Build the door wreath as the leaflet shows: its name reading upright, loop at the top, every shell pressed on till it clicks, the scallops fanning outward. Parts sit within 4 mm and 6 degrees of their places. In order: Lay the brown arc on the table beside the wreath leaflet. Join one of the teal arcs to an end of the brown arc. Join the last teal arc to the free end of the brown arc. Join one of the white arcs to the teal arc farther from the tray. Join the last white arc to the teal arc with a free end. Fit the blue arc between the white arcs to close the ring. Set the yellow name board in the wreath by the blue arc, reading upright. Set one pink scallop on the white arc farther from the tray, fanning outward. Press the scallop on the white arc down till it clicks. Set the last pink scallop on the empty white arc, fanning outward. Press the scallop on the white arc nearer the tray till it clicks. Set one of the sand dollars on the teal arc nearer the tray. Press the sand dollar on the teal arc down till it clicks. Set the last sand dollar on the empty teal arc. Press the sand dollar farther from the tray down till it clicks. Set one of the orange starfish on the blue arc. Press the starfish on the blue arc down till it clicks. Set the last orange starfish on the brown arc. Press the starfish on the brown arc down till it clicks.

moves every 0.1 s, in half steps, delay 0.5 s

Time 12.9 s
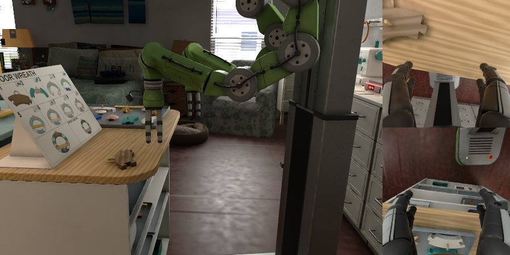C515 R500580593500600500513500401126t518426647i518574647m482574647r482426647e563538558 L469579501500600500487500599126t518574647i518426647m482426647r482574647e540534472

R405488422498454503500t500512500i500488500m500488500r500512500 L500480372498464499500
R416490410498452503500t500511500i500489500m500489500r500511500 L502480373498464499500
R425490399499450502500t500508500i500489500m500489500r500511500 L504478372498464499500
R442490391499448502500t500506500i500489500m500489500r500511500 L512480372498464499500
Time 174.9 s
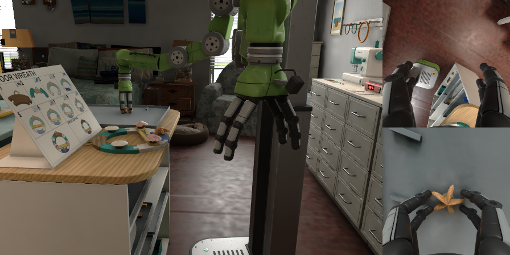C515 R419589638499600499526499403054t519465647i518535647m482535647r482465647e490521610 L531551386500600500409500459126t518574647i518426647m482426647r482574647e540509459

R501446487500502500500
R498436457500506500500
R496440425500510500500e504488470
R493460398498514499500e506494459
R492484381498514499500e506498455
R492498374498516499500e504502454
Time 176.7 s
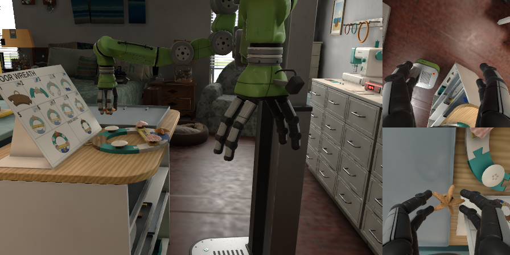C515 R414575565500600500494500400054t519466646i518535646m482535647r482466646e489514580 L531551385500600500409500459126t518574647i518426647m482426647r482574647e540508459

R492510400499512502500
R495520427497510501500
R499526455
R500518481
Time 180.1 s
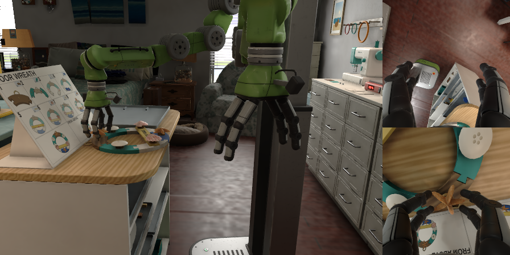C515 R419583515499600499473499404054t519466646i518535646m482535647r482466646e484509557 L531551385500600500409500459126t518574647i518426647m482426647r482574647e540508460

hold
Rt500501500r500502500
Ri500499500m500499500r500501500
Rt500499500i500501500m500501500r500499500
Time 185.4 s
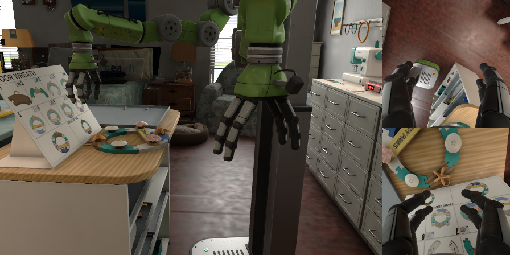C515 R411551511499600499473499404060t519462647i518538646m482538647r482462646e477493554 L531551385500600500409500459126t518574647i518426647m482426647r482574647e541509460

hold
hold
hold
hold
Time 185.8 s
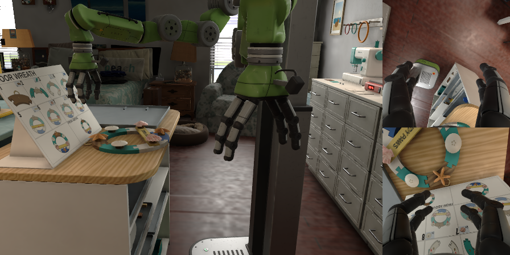C515 R411551511499600499473499404060t519462647i518538646m482538647r482462646e477493553 L531551385500600500409500459126t518574647i518426647m482426647r482574647e541509459

hold
hold
hold
hold
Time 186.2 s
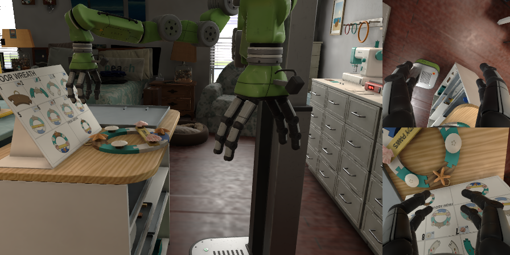C515 R411551511499600499473499404060t519462647i518538646m482538647r482462646e477493554 L531551385500600500409500459126t518574647i518426647m482426647r482574647e541509459

hold
hold
hold
hold
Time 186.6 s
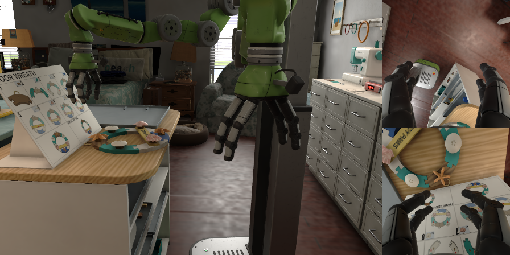C515 R411551511499600499473499404060t519462647i518538646m482538647r482462646e477493554 L531551385500600500409500459126t518574647i518426647m482426647r482574647e541509459

done
